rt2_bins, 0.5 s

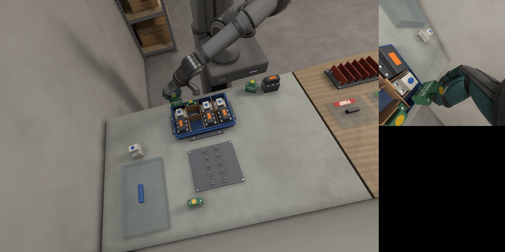R 267 -288 139, -26 0 -97, -1 -100 0, 23, tips 13 22 104, 17 57 105, 4 57 106. Base. Camera 781 -210 773, -48 -5 -87, 19 97 -17

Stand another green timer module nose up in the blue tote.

0 128 128 123 126 131 130 231 128 128 128 128 128 128 128 128 128 128 128 128
